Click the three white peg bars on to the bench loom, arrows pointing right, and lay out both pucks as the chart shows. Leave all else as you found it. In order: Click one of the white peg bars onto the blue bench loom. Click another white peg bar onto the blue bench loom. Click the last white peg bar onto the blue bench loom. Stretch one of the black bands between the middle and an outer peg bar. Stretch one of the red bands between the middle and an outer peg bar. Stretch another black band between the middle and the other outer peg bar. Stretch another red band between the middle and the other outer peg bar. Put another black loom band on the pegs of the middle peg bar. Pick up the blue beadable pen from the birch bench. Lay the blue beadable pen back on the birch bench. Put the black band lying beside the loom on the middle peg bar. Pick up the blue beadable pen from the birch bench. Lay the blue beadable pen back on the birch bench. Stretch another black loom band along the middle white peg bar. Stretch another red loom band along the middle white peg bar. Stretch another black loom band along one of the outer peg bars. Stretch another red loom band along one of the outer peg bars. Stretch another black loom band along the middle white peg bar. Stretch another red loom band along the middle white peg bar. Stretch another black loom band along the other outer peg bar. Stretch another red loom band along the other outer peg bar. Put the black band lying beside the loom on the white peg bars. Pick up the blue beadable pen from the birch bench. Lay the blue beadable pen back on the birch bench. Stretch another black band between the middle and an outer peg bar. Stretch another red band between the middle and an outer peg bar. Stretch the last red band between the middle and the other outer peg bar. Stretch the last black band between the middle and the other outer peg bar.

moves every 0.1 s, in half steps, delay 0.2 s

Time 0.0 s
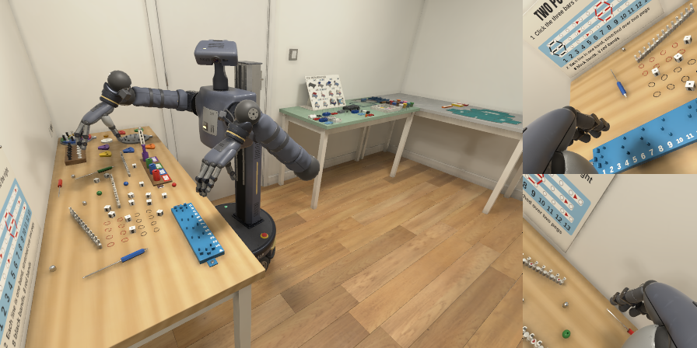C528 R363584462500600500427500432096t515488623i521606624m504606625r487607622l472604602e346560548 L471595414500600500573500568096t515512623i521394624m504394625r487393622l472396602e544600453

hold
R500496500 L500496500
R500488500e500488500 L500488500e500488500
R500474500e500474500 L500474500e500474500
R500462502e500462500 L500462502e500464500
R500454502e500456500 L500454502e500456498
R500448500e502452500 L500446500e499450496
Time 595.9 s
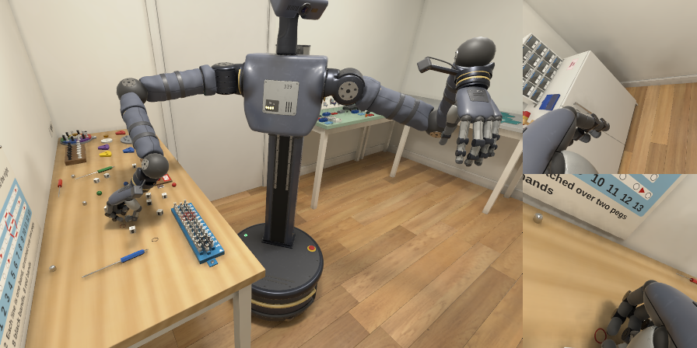C528 R398629409493600500400493493000t518537607i519557608m506544574r490540566l478539559e394543472 L614553387500600500525500597096t515512623i521394624m504394625r487393622l472396602e653558459

R500506500
R502510500
R502514502
R502518502
R502518502
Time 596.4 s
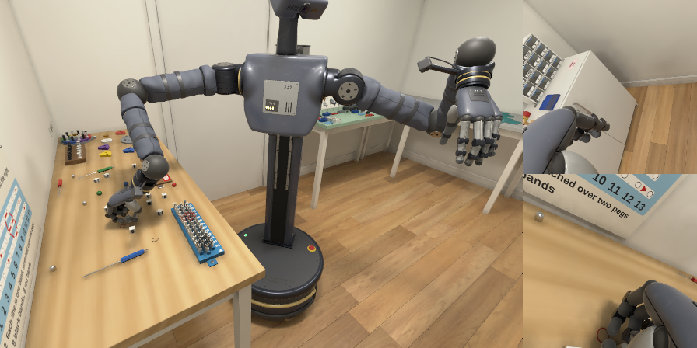C528 R399631409493600500400493493000t518537607i519557608m506544574r490540566l478539559e394544472 L614553387500600500525500597096t515512623i521394624m504394625r487393622l472396602e653558459

R502514500
R500508500
R500506500
hold
Rt500499500
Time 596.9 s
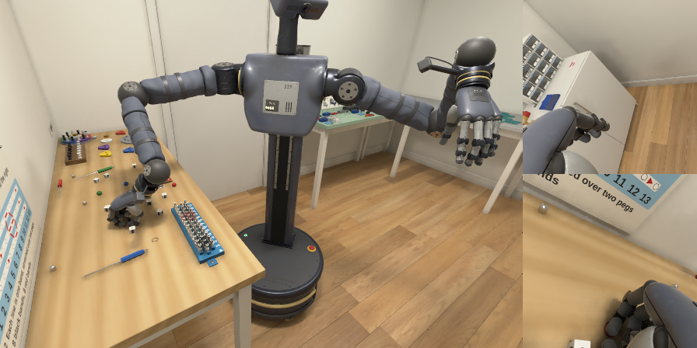C528 R399634409493600499400493493000t518537606i519557608m506544574r490540566l478539559e395545471 L614553387500600500525500597096t515512623i521394624m504394625r487393622l472396602e653558459

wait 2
Ri499501500
Rt500502501i500496500
Rt500503501
Ri501496500
R498502500t500503501i501496500
Rt500503501i500496500
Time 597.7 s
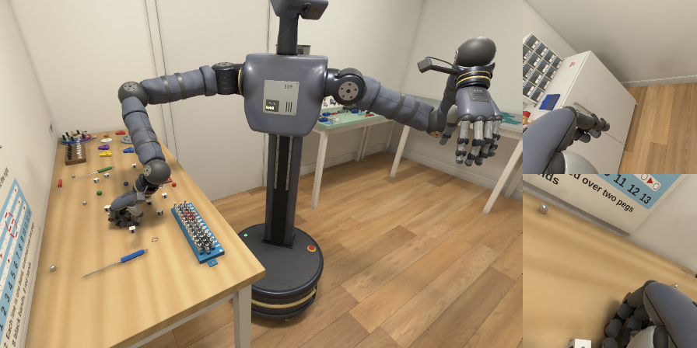C528 R399634409493600499400493493000t518539606i519554608m506544574r490540566l478539559e395546471 L614553387500600500525500597096t515512623i521394624m504394625r487393622l472396602e653558459

Rt500503500i500496499
Rt500504500i500495499
Rt500504500
Rt500500499i500499500
Rt501503498i501496498r500500499
Rt500505497i501495497m500500497r500500497l501500497
Ri501495497
Rt500505497m500500497r500500497
Rm500500497r500500497l501501498
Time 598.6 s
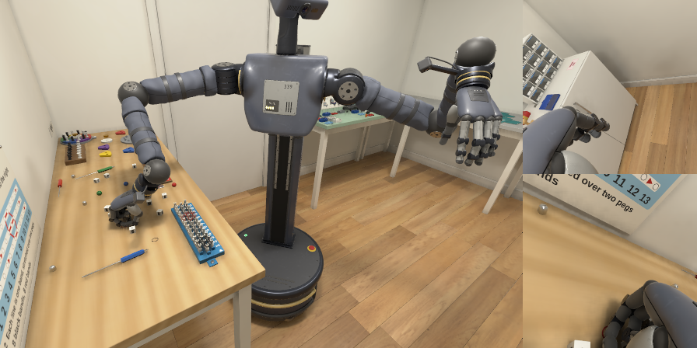C528 R399634409493600499400493493000t518541607i519551608m506544572r490540564l479539558e395545471 L614553387500600500525500597096t515512623i521394624m504394625r487393622l472396602e653558459

Rm500500497r500500497l500501498
Rm500500497r500500497l500500498
R500500500m500500497r500501498l500500498
R500496500i501496498l500501498
R500486500t501504498l500501499
R504474499t500504498r499501499
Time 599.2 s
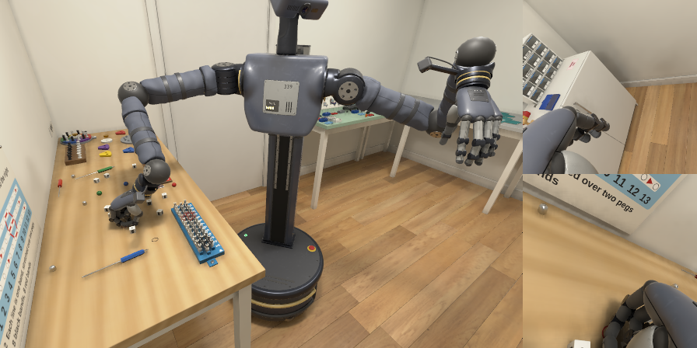C528 R399634409493600500400493493000t518541607i519551608m506544566r491541559l479540553e395545471 L614553387500600500525500597096t515512623i521394624m504394625r487393622l472396602e653558459

R508464501r499501500
R514456499m500500501l500500501e495476505
R524452500e499476496
R534454498
R536464499
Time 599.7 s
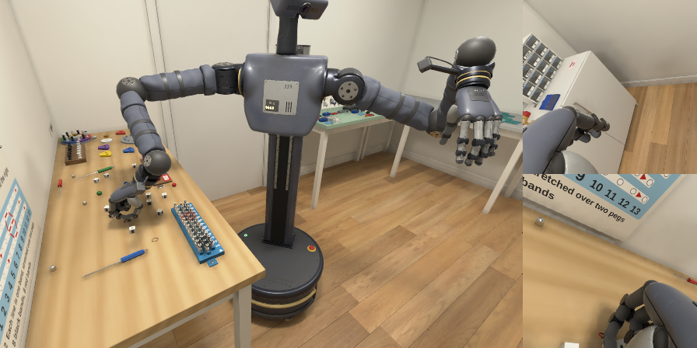C528 R402624409493600499400493493000t518541607i520551608m506544567r490542559l478541554e394541472 L613553387500600500525500597096t515512623i521394624m504394625r487393622l472396602e653558459

R530472499
R516486499
R506496499
hold
hold
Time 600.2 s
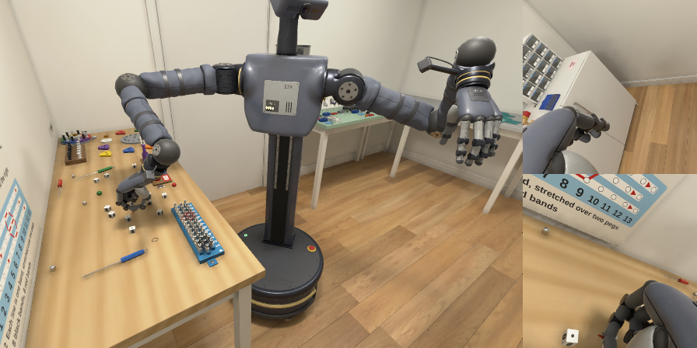C528 R408618409493600499400493493000t518541607i520551608m506544567r490542559l478541554e394539470 L614553387500600500525500597096t515512623i521394624m504394625r487393622l472396602e653558459

R518500501500500498500
R540498499501500496500
R565498498501500492500
R581496497500500490500e520504466
R589496496500500488500e525500459
R591496496502500487500
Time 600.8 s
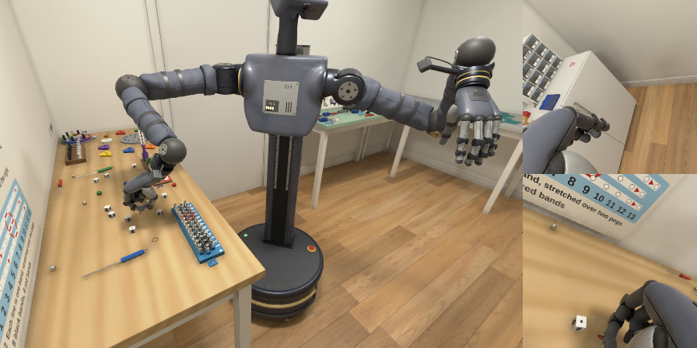C528 R418618409497600500400497493000t518541607i520551608m506544567r490542559l478541554e397540465 L614553387500600500525500597096t515512623i521394624m504394625r487393622l472396602e653558459

R589496498502500489500
R583498497500500490500
R565508498501500492500
R543518500501500494500
R520524500
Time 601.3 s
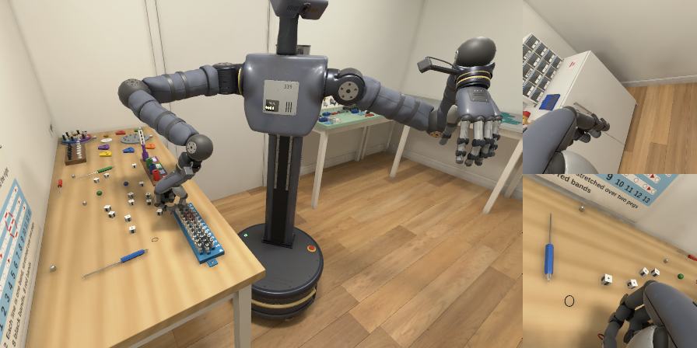C528 R442617408507600500400507493000t518541607i520551608m506544567r490542559l478541554e404543455 L614553387500600500525500597096t515512623i521394624m504394625r487393622l472396602e653558459

R506524501e507506493
R504518499
R508512501
R510508500
R508504501
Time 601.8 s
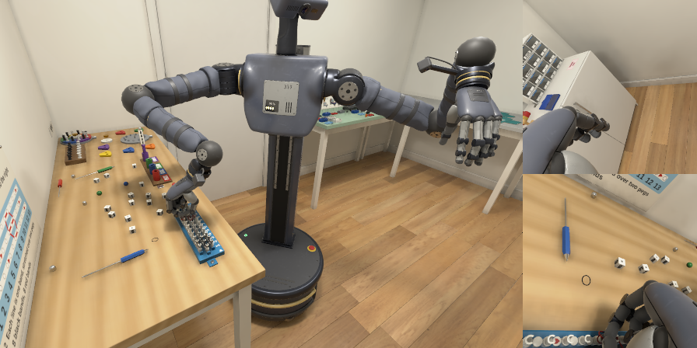C528 R446623408509600501401509494000t518541607i520551608m506544567r490542559l478541554e407545453 L613553387500600500525500597096t515512623i521394624m504394625r487393622l472396602e653558459

R510502498504500501500i500497498
R512502498511500502500
R511502496519498503500
R507500495525498504500
R505500495527498505500
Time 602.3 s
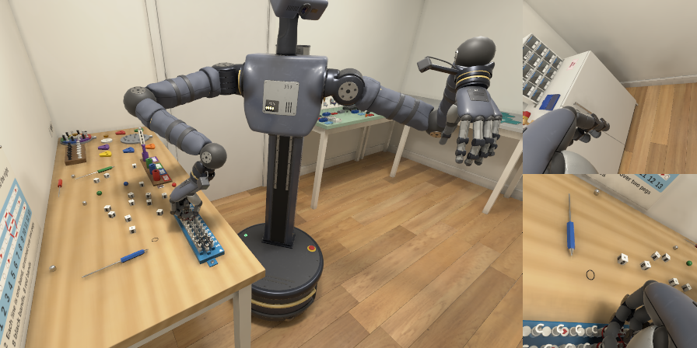C528 R449623408507600506400508494000t518541607i519551608m506544567r490542559l478541554e410546449 L614553387500600500525500597096t515512623i521394624m504394625r487393622l472396602e653558459

R503500495529498503500e535488467
R503500493529498503500e535476467
R503500493529498503500e539476467
R505500495525498506500e543478466
R508500497520498509500
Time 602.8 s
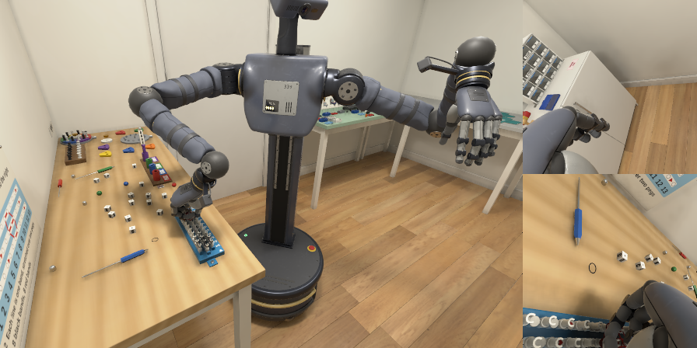C528 R450623407504595531400506494000t518541607i519551608m506544567r490542559l478541554e419543441 L614553387500600500525500597096t515512623i521394624m504394625r487393622l472396602e653558459

R512500500512500512500
R515500503504500513500e536496477
R511500506502500510500e527488483
R508502509501500506500e515488491
R504502511e506494497
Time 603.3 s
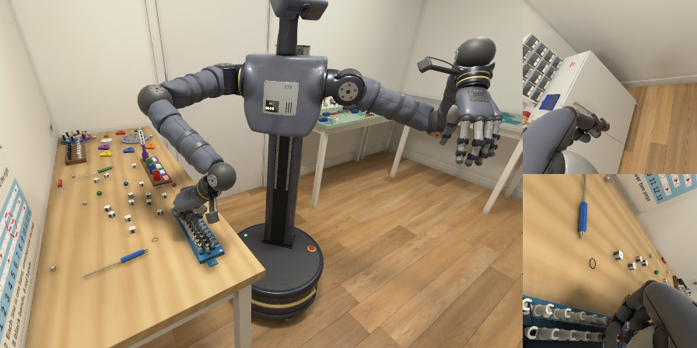C528 R452623407495590543400497494000t518541607i519551608m506544567r490542559l478541554e429540435 L613553387500600500525500597096t515512623i521394624m504394625r487393622l472396602e653558459

R502502512
hold
hold
hold
R501504504
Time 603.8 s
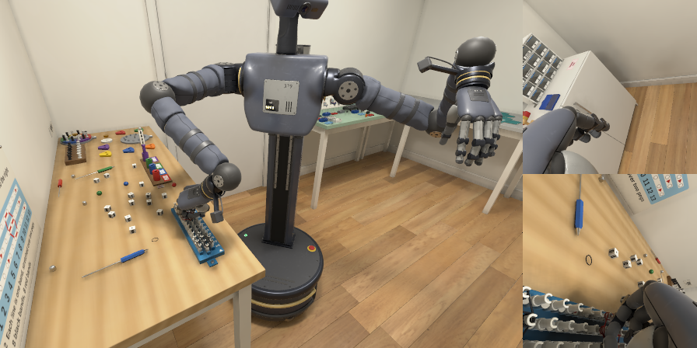C528 R453623409493590543400496494000t518541607i519551608m506544567r490542559l478541554e429539435 L614553387500600500525500597096t515512623i521394624m504394625r487393622l472396602e653558459

R501504508498500498500
R500504512492500499500
R496504513486498499500
R494504511477498498500
R493502507471500497500m500500501r500500501
R495502505473500499500l501500501
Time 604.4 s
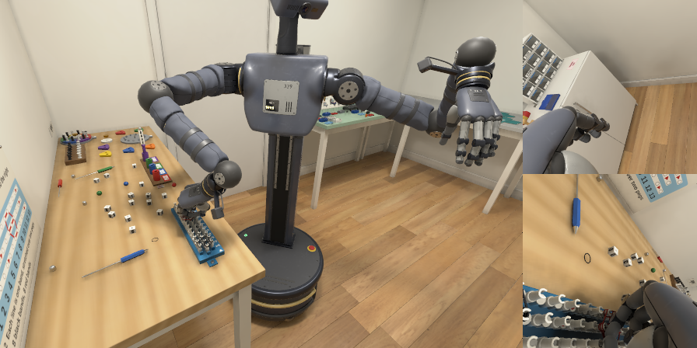C528 R452623410494593536400496493000t518541607i519551608m506544567r490542559l478541554e425538437 L614553387500600500525500597096t515512623i521394624m504394625r487393622l472396602e653558459

R497502505482500499500
R498502502490500500500
hold
hold
R498502502502500498500
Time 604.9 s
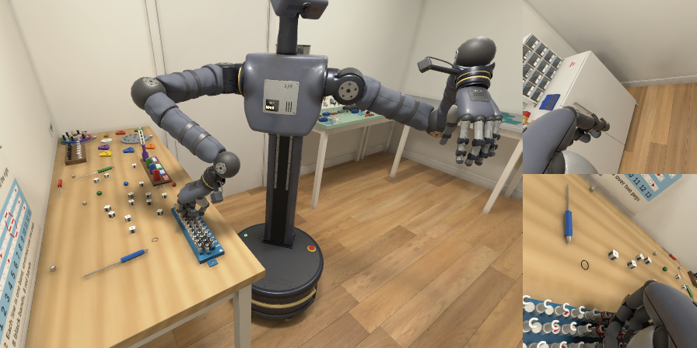C528 R452623411495598519400496494000t518541606i519551608m506544568r490542561l479541555e421537439 L614553387500600500525500597096t515512623i521394624m504394625r487393622l472396602e653558459

Rt500501499i500499499m500500502r500499501l500499501
R498502502501500496500t500498500i500503500r500500502l501499503
Rt500496500i499506500m500500502r500500502l500498503
R498500500499500496500t500495500i499506500m500500502r500500502l500499503
R498496498499500496500m500500502r500500502
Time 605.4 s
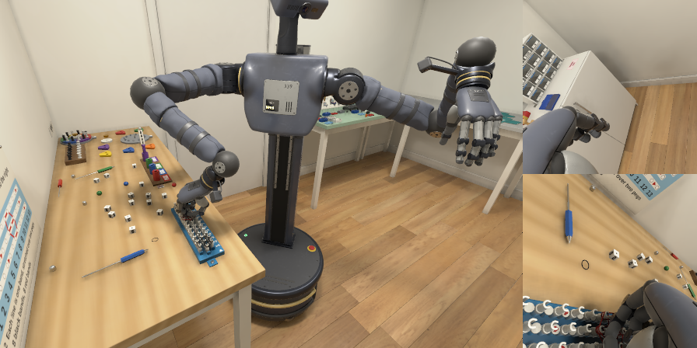C528 R451624411497598520400498494000t518540606i519553608m506544569r490541562l479539557e420537440 L614553387500600500525500597096t515512623i521394624m504394625r487393622l472396602e653558459

R495488495t500496501m500500502r500500502
R490482492498500500500t500499500m500500502r500500502l500500501
R472480479492498503500m500500502
R453484468489498504500t500501500i500499500m500500502r500499501e482480513
R435494457483500505500e481482516
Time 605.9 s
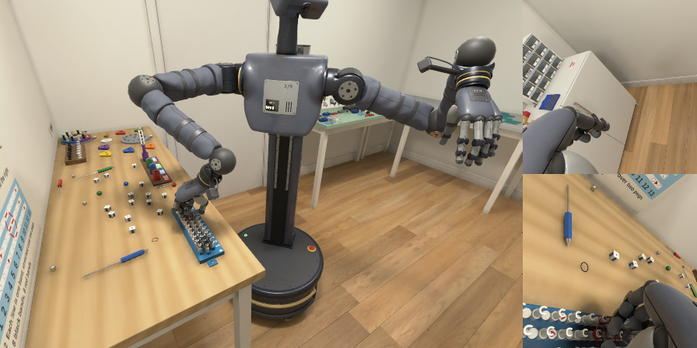C528 R450621409498598518400499494001t518535606i518558608m507544572r490541565l478539559e418535442 L614553387500600500525500597096t515512623i521394624m504394625r487393622l472396602e653558459

R428508452479500506500
R435528457483498505500
R449542465487498504500
R465544476490500502500e493534507
R479534486492500501500e492536510
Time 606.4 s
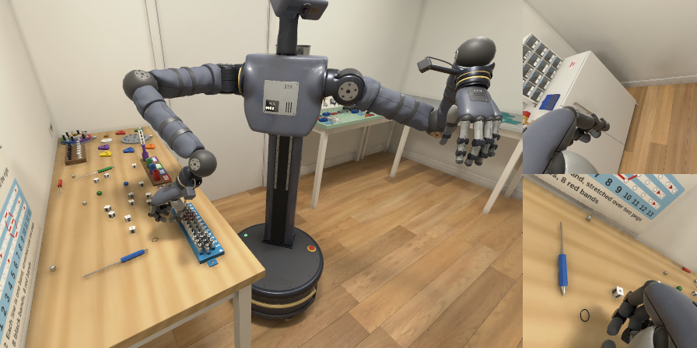C528 R434623397494600504400494493000t518536606i518558608m507544574r490540566l478539559e414536445 L613553387500600500525500597096t515512623i521394624m504394625r487393622l472396602e653558459

R491518496e492526510
R498506500e498508502
R500500500
hold
hold
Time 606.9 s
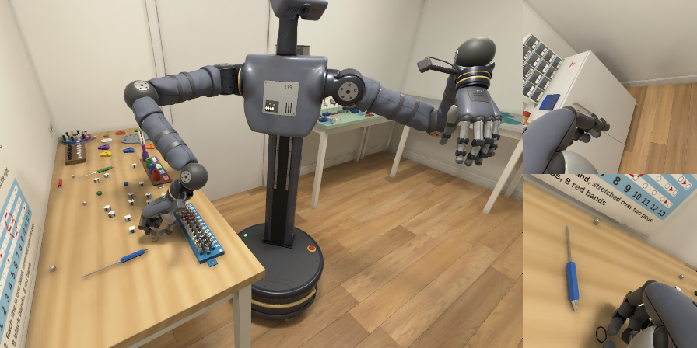C528 R429629395493600499400493493000t518536606i518558608m507544574r490540566l478539559e412540446 L613553387500600500525500597096t515512623i521394624m504394625r487393622l472396602e653558459

R500504500
R500510500
R500516500
R500518500
R500516498
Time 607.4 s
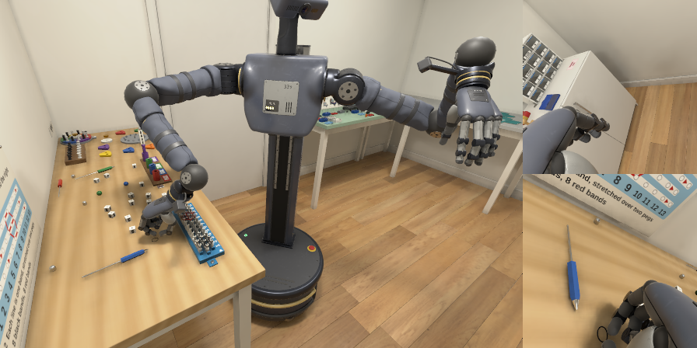C528 R429631395493600499400493493000t518536606i518558608m507544574r490540566l478539559e413542446 L614553387500600500525500597096t515512623i521394624m504394625r487393622l472396602e653558459

R500512498
R500508500
R498506502
hold
hold
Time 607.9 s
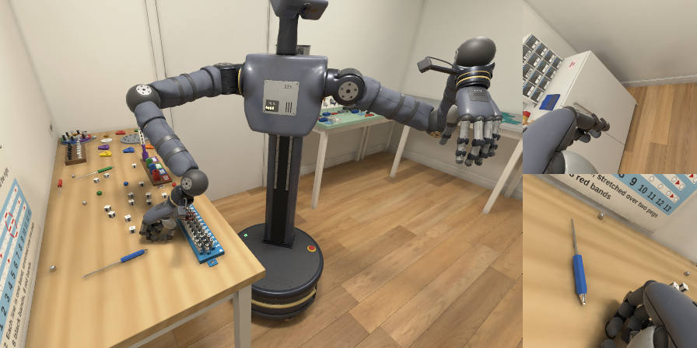C528 R429634394493600499400493493000t518536606i518558608m507544574r490540566l478539559e414544446 L614553387500600500525500597096t515512623i521394624m504394625r487393622l472396602e653558459

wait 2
Rt500502501i501496500
Rt500503501i501495500
Ri501495500
Rt500503500i500496500
Rt500503500
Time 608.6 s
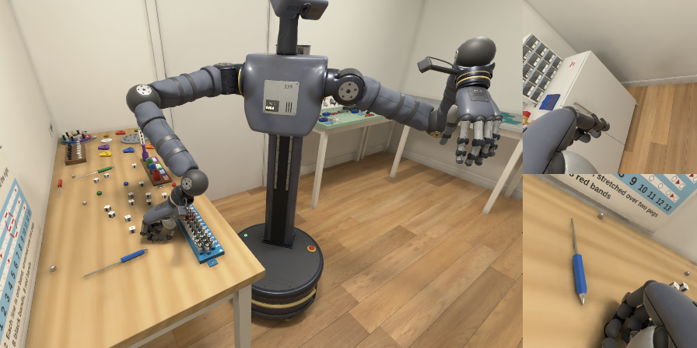C528 R429634394493600499400493493000t518539606i519553608m507544574r490540566l478539559e414544446 L614553387500600500525500597096t515512623i521394624m504394625r487393622l472396602e653558459

Rt500504500i501495499
hold
Rt500504500
R500504500t500502498i500498498
Rt500504497i500495496m500500498r500500498l501501498
Rt500505497m500500497r500500497l501501497
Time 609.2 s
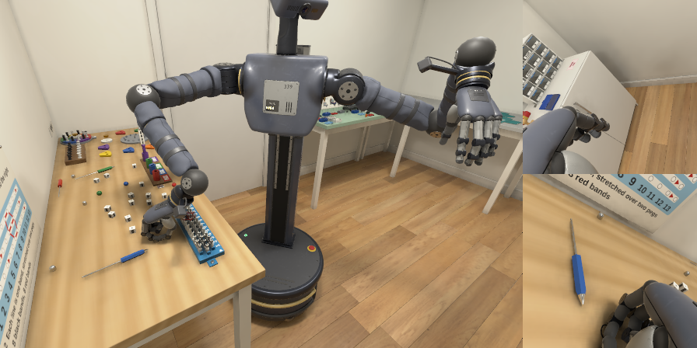C528 R429634394493600499400493493000t518541607i520551609m507544574r490540566l478539559e413544446 L614553387500600500525500597096t515512623i521394624m504394625r487393622l472396602e653558459

Rm500500497r500500497
Rm500500497r500500497l501500498
Rm500500497r500500497l500500498
Rm500500497l500500498
Rm500500497r500500497l500501498
R500500500t500504498i501495498m500500497r500501498
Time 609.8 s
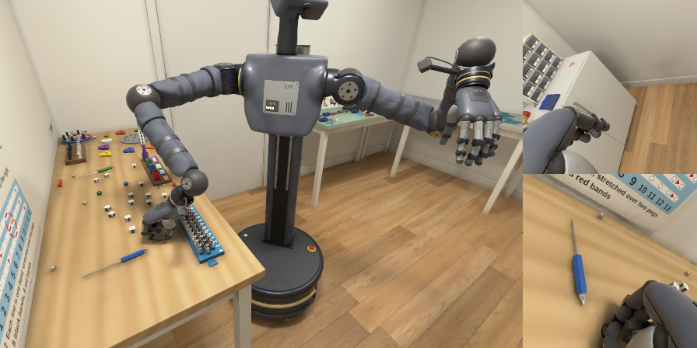C528 R429634394493600499400493493000t518541606i519551608m507544569r490540561l479539555e414544446 L614553387500600500525500597096t515512623i521394624m504394625r487393622l472396602e653558459

R500496500i501496498l500501499
R500486500r500502499
R502476500
R506466499m500500501r500501500
R509458496
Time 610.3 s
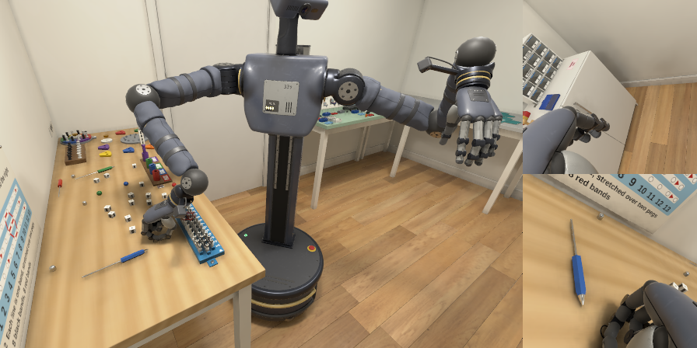C528 R429632394493600499400493493000t518541607i520551608m507544566r490542559l478541553e413542446 L614553387500600500525500597096t515512623i521394624m504394625r487393622l472396602e653558459

R517452491r500500501
R524452487l501500501e508470490
R526460487
R525472491
R513486496
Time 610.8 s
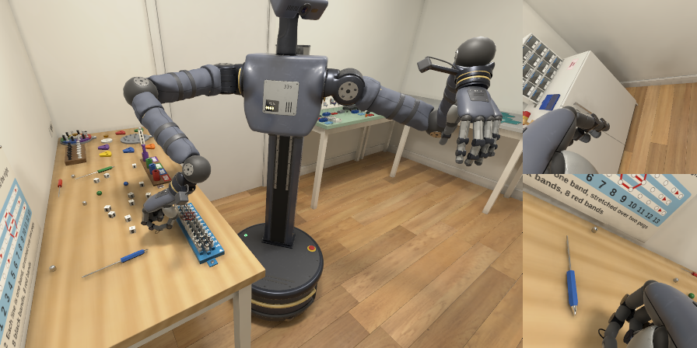C528 R434621392493600499400493493000t518541607i520551608m507544567r490542559l479541554e414536445 L613553387500600500525500597096t515512623i521394624m504394625r487393622l472396602e653558459

Rm500500501
Rt500503498
R500500500
R504500499500500498500
R517498493501500494500
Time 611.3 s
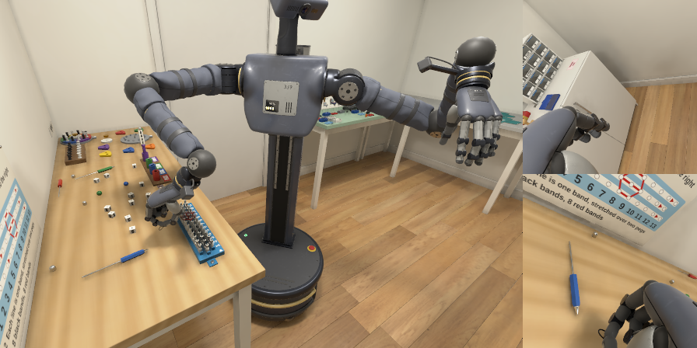C528 R436618391493600499400493493000t518540607i520551608m507544567r490542560l479541554e415535444 L613553387500600500525500597096t515512623i521394624m504394625r487393622l472396602e653558459

R532498486502500489500
R551498477501500484500
R566496470500500480500
R575494468502500477500e531504478
R573494468502502477500e533504478
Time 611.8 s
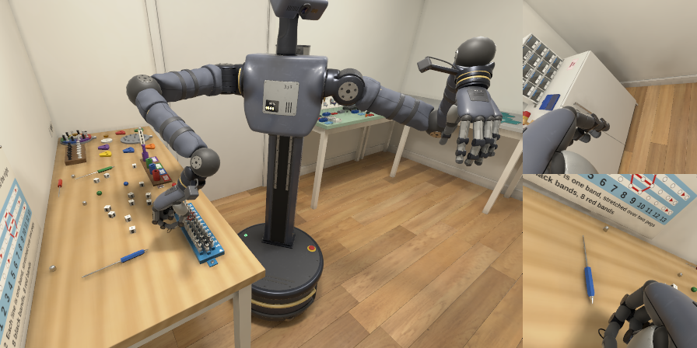C528 R447618387504600500400504493000t518540607i520551608m507544567r490542560l479541554e419537441 L614553387500600500525500597096t515512623i521394624m504394625r487393622l472396602e653558459

R566500472500502480500e531508480
R555508476501500484500
R534516484500500490500
R515524493499500494500
R504524501
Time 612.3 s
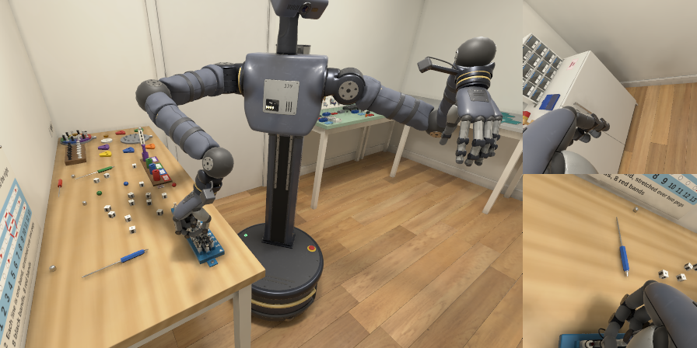C528 R463619380520598502402520494000t518540607i520551608m507544567r490542560l479541554e427540436 L614553387500600500525500597096t515512623i521394624m504394625r487393622l472396602e653558459

R504518501
R506512501
R508508501
R508504499
R508502499
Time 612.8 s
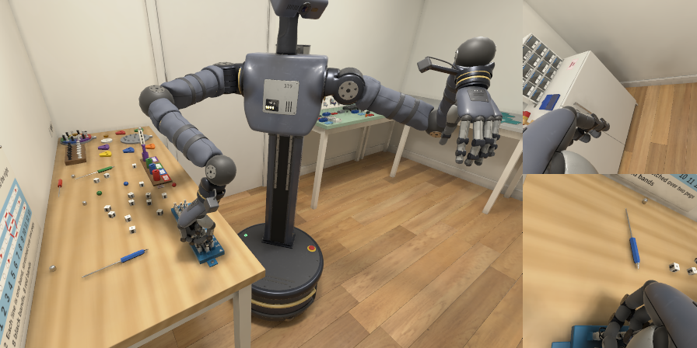C528 R465623380521598501402521494000t518540607i520551608m507544567r490542560l479541554e428542436 L614553387500600500525500597096t515512623i521394624m504394625r487393622l472396602e653558459

R508502499
R506502499
R504502499
hold
R500502500
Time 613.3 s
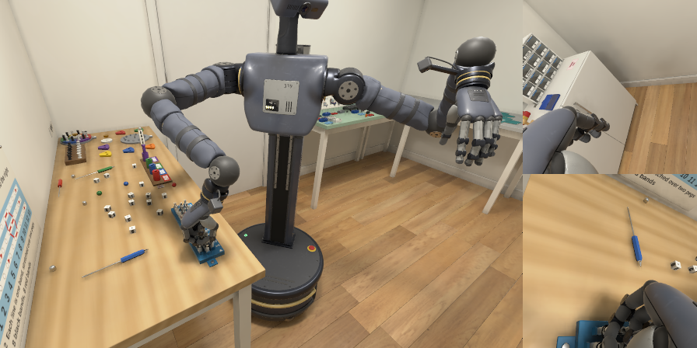C528 R467623380521598501402521494000t518540607i520551608m507544567r490542560l479541554e429543435 L614553387500600500525500597096t515512623i521394624m504394625r487393622l472396602e653558459

hold
R500502500502500502500
R502502500505498505500
R504502499510498510500
R506500497517498515500
R507500495523498516500
R505500495525496514500
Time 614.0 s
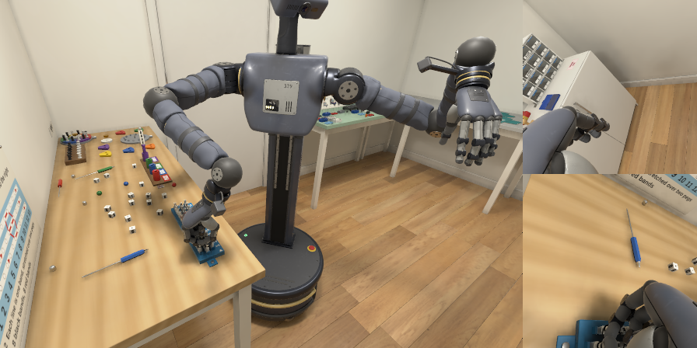C528 R467623380516599506401516494000t518540607i520551608m507544567r490542560l479541554e435543432 L613553387500600500525500597096t515512623i521394624m504394625r487393622l472396602e653558459

R503500495526496511500
R503500495526498511500
R503500495526498509500
R503500493524498510500
R505500495522498510500
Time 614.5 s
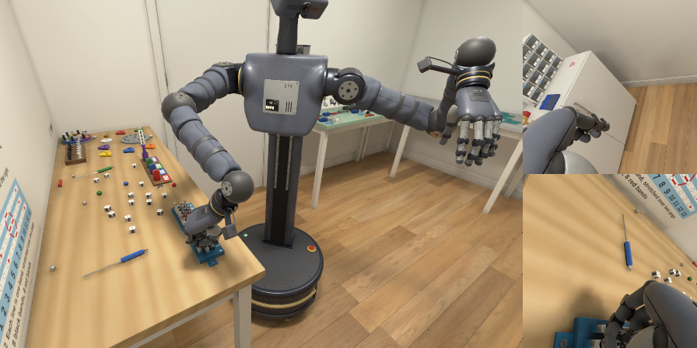C528 R468623379504595530400506494000t518540607i520551608m507544567r490542560l479541554e450547428 L613553387500600500525500597096t515512623i521394624m504394625r487393622l472396602e653558459

R510502500516500511500
R513502502508500511500
R513500504501500508500
R512500508
R508500511
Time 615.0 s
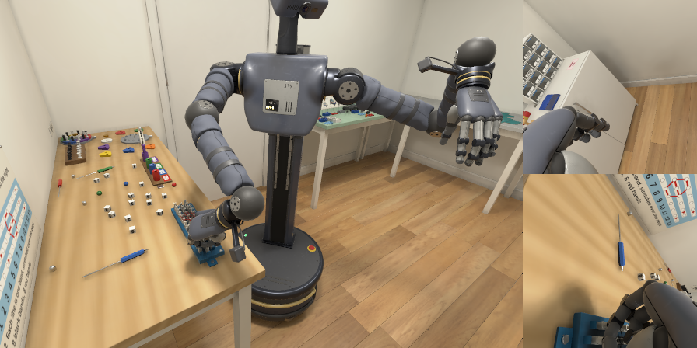C528 R469623379495590543400497494000t518540607i520551608m507544567r490542560l479541554e463550427 L614553387500600500525500597096t515512623i521394624m504394625r487393622l472396602e653558459

R502500512
R499502514496500501500
R497504515488500500500
R496506513477498498500
R496506511471498497500
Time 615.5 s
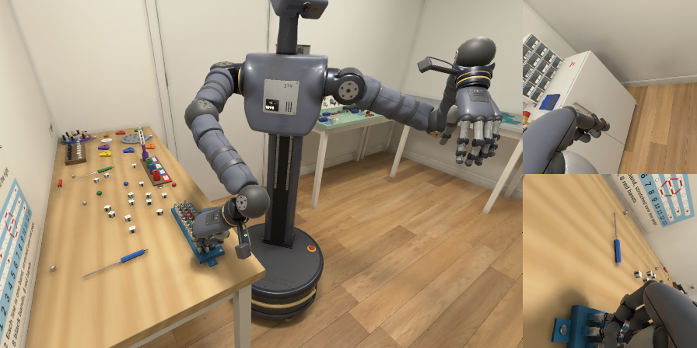C528 R470623382493591541400496494000t518540606i520551608m507544567r490542560l479541554e458549427 L614553387500600500525500597096t515512623i521394624m504394625r487393622l472396602e653558459

R495502507471500497500
R497502505477500498500
Ri500497498
Rr500499501
R500502500500500500500
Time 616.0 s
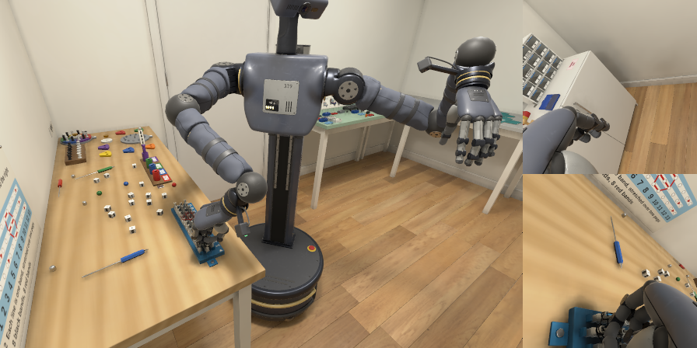C528 R470624383495598520400496494000t518540606i520551608m507544567r490542560l479541554e447546428 L614553387500600500525500597096t515512623i521394624m504394625r487393622l472396602e653558459

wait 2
Rt500502499i500499499m499500502r500500501l500500501
R498502502500500498500t500498500i500504500m499501503r500499503l501498503
R498502502499500496500t500496500i499506500m500501504r500499505l500498503
R498500500501500496500i499506500m500501503l500498503
R500498500501500496500t499495501i499504500m500500502l500500502
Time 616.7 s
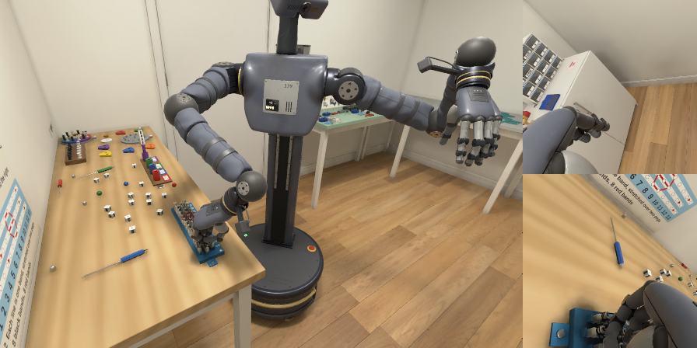C528 R469624383496598520400497494000t518540606i519553608m506544570r491540563l479539556e446546429 L614553387500600500525500597096t515512623i521394624m504394625r487393622l472396602e653558459

R498494498499500496500t499493501i499506500m500500502
R497484496498500498500t499485500i498514500l500501501
R495474497494500501500t500495500i499505500m500499501
R498466502486500503500t500492500i499508500m500499501e482472501
R499458506481498506500t499488502i499512501e476462504
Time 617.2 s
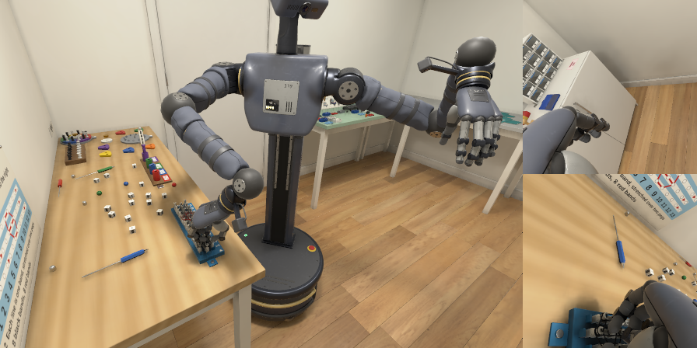C528 R469621382498598519400500494013t517528606i517566607m506545573r490540566l479539559e444544429 L614553387500600500525500597096t515512623i521394624m504394625r487393622l472396602e653558459

R497456517477494506500t498483510i498520513
R492460532479490506500t498483515i498518516
R481470550485482505500t499489513
R471476562492476503500
R466480571498472502500
